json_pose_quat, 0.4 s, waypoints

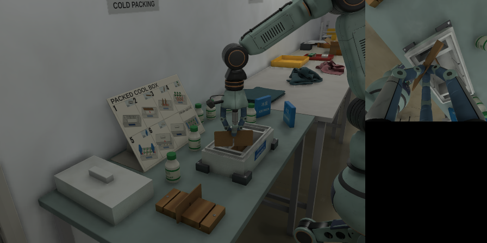R 343 204 161, 0 1 -100, 51 -86 0, 1, tips 0 -10 146, 7 4 146, -6 4 146. Base. Camera -36 1012 566, 55 -75 -38, -82 -57 -6
{"arm": {"position": [0.343, 0.204, 0.161], "rotation": [0.003, -0.965, -0.262, 0.000], "gripper": 0.001, "thumb": [0.000, -0.010, 0.146], "index": [0.007, 0.004, 0.146], "middle": [-0.006, 0.004, 0.146]}, "base": [0.000, 0.000, 0.000]}

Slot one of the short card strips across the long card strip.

{"arm": {"position": [0.367, 0.070, 0.155], "rotation": [-0.002, -1.000, -0.026, 0.000], "gripper": 0.000, "thumb": [0.000, 0.001, 0.141], "index": [-0.004, -0.005, 0.139], "middle": [0.004, -0.005, 0.139]}}
